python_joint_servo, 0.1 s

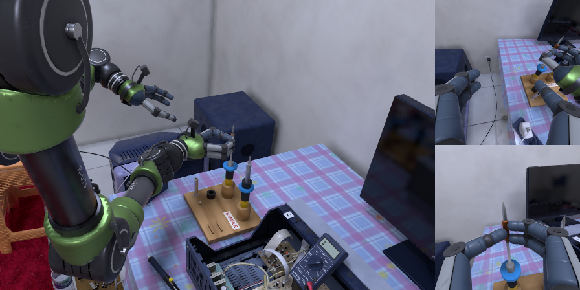R joints -40 4 77 -113 -26 -157, 626 7 224, 91 -41 2, -41 -91 1, 1, tips 0 -9 129, 12 8 131, -12 9 131. L joints 24 -2 108 70 -102 32, 559 217 250, 76 -41 -50, -48 -88 0, 93, tips 0 56 146, 12 -54 147, -12 -54 147. Torso joints 504. Base. Camera 14 -601 800, 55 61 -57, 76 -65 5
right.servo_j([-0.695, 0.072, 1.341, -1.964, -0.452, -2.739])
right.gripper.move(0.001)
right.move_thumb(0.000, -0.009, 0.129)
right.move_index(0.012, 0.008, 0.131)
right.move_middle(-0.012, 0.009, 0.131)
left.servo_j([0.425, -0.035, 1.878, 1.220, -1.778, 0.558])
left.gripper.move(0.093)
left.move_thumb(0.000, 0.056, 0.146)
left.move_index(0.012, -0.054, 0.147)
left.move_middle(-0.012, -0.054, 0.147)
torso.move(0.504)
base.move(0.000, 0.000, 0.000)

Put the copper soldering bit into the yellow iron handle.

right.servo_j([-0.694, 0.079, 1.306, -2.011, -0.461, -2.683])
right.move_thumb(0.000, -0.004, 0.126)
right.move_index(0.012, 0.002, 0.127)
right.move_middle(-0.012, 0.003, 0.128)
left.gripper.move(0.079)
left.move_thumb(0.000, 0.047, 0.146)
left.move_index(0.012, -0.050, 0.147)
left.move_middle(-0.012, -0.050, 0.147)
